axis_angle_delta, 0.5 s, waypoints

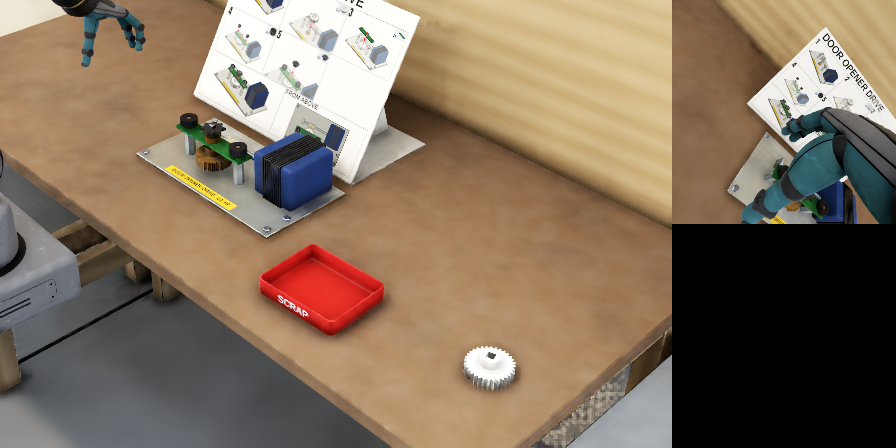R 422 160 197, 0 0 -100, 100 0 0, 81, tips 13 -10 104, 20 86 105, 5 88 105. Base. Camera -460 -1306 1058, 56 58 -58, 73 -68 2

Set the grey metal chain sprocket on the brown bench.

position: 3.8 -6.2 -3.0; rotation: 0.00 0.03 1.00 18.3; gripper: 5.4; thumb: 0.0 1.7 0.2; index: 0.0 -1.6 0.1; middle: 0.0 -1.7 0.0
base: 0.0 0.0 0.0
